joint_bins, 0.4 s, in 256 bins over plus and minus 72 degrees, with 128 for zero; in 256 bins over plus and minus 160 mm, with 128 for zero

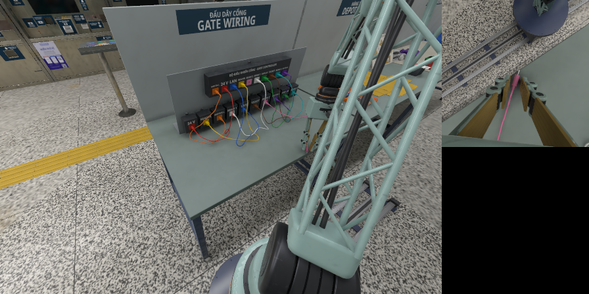R joints 55 35 113 -4 44 168, 378 -529 27, -16 13 -98, 64 76 0, 25. Torso joints 18. Base. Head -29 44. Camera 51 171 630, 62 -35 -70, -48 -88 0

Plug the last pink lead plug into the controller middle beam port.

128 128 128 128 128 128 17 128 128 128 128 128 128
